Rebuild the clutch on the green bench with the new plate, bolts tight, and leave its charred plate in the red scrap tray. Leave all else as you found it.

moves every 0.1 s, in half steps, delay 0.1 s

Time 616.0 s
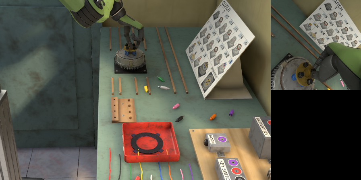C531 R502671631505598480600496508000t514536624i516557625m507544573r490540565e462610566

R502502496510536498500t503518494i503483493m500500497r500500497
R502502496513548498500t503520493i503481492m500500497r500500497
R501502494517554496500t505522492i504480491m500500497r500500497
R498502494517556493500t506521492i504480492m500500497r500501497
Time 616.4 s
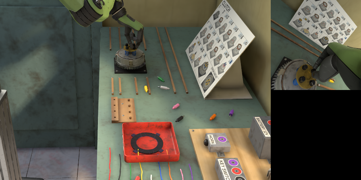C531 R502672631502599487598495481000t511537624i516556625m507544569r490540561e461611569

R498502494518556490500t507519493i503482492m500500497r500501497
R498502494518554490500t507517494i503483493m500500497
R497502492516550489500t508516494i503484493m500500497r500501498
R495502493513544491500t508516495i503485495m500500497
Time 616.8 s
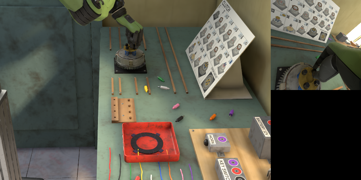C531 R502672630506600498584494445000t511537624i516556625m507544566r490541557e459612574

R497502495508528494500t507515495i502486495m500501498r500501499
Rm500501498r500501499
Rt506514496i501487495
Rt506513496i502488495
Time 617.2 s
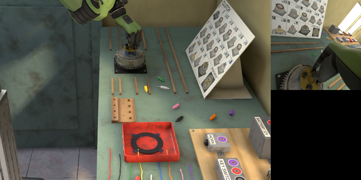C531 R502672630510600502574494433000t512536624i516557625m507545563r490543556e458612576

R499502498t505509497i501492497
Rt501503499i500497499
R499500498498496501500t500499500i500501500
R500494500493482505500t500498500i500502500
R501486502487464506500t500497500i500503500
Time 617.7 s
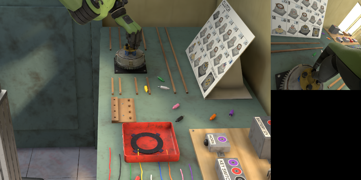C531 R502672630509600502574494433001t512535624i516558625m507545563r490543556e458612576

R502482506481442511500
R500484514475424513500i499503500m500500502r500499502
R499490520475416510500t501499500m500497504r500499505
R498494526480412506500t502499500m500499507r500497506
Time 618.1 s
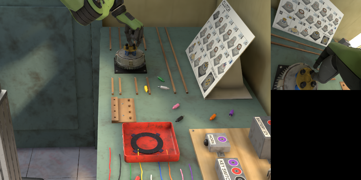C531 R502669631503600491594494467005t512533624i516561625m507545563r490543556e461611572

R495500528482412503500m500500504r500498506
R495500528482412498500m500500503r500499505
R493506522479412495500m499501504r500500504
R491514516479414490500t501500500
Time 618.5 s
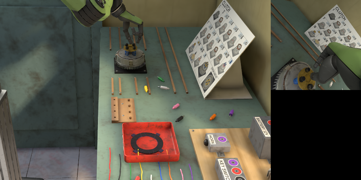C531 R502668637513597480593495537006t514532624i515562625m507543569r490540564e464609563

R494518509483430490500m499501503
R495518503488448494500m500500502
R496514501495472496500
hold
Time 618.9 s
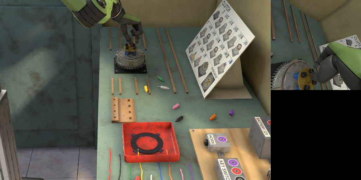C531 R501671638529593478566497575006t515532624i515562625m506544573r490540566e464608558

R498500501500500500500m500500501
R500500500
Rt500503500i500496500
R500500500i501495500
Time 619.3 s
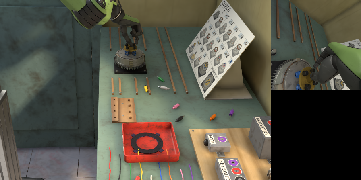C531 R501672638529593479565497576006t515532624i515562625m506544574r490540566e464608558

Rt500503500i501495500
Rt500503500
R500500500500502500500t501505499i501494498
R500500500502510503500t502515494i503484493m500500497r500501498
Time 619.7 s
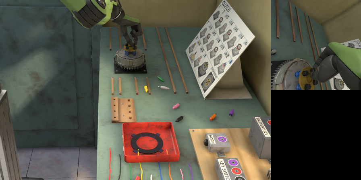C531 R501672638529593479566497575002t515534624i516558626m506544574r490540566e464608558

R501500502505522504500t503524490i505475488r500500497
R503498501510536508500t502522491i503478490m500500497r500500497
R503498501511548509500t503524490i504477489m500500497r500500497
R502498499514552510500m500500497r500500497
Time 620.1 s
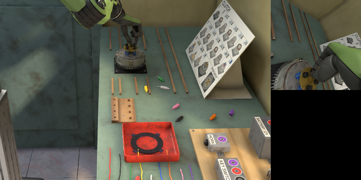C531 R501672638523595478576497565000t514536624i517555625m506544571r490540563e463609560

R502500499516554509500m500500497r500500497
R502500496515554507500t506522491i503479490m500500497r500501497
R502498496513554505500t507521492i503481491m500500497r500501497
R502498496512550504500t508519493i503482492m500500497r500501497
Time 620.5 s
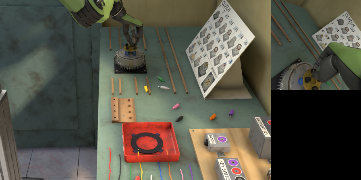C531 R502672638509598483595497531000t511536623i517555625m506544567r490541559e462610566

R501500497511542502500m500500497r500501498
R500500500506526501500t509518493i500483493
Rm500501498r500501499
Rt510517494i498484493
